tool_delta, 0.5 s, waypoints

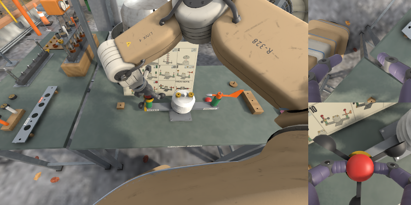R -23 453 374, 22 90 39, 88 -1 -47, 28, tips 0 -22 129, 0 22 128. L -490 347 60, 0 100 0, -67 0 74, 56, tips 0 37 146, 0 -36 146. Base. Camera 599, 0 81 59, 100 0 0

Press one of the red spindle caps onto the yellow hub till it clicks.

R491500515500500500485t500521487i500467479 L501499500500500500501t500501500i500500500 B500500500
